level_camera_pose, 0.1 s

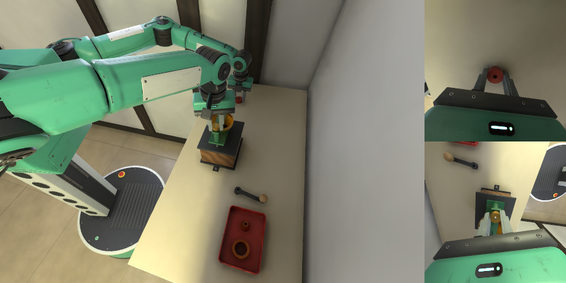R -18 453 401, 0 100 0, -100 0 -3, 22. L 94 659 759, -1 100 0, 95 1 -31, 35. Base. Camera 1474, -5 80 60, 100 6 0
R496613350500600500400500497022 L524665440499600500595501469035 B500500500

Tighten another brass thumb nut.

R495614350500600500404500529000 L524665440499600500595501469025
